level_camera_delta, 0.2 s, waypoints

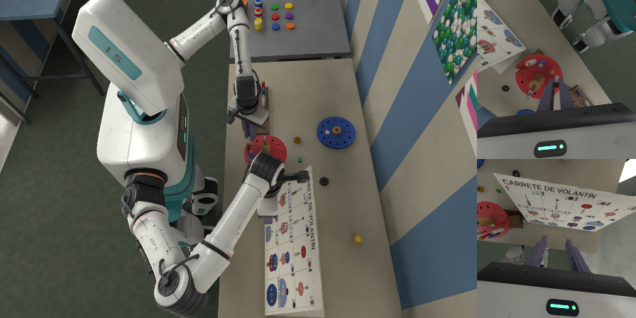R 8 911 339, 0 100 0, -4 0 -100, 48. L -42 1015 664, 0 100 1, -84 0 54, 13. Base. Camera 1226, -7 87 49, 100 8 0

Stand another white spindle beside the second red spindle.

R500500500 L501503501499500500495 B500500500
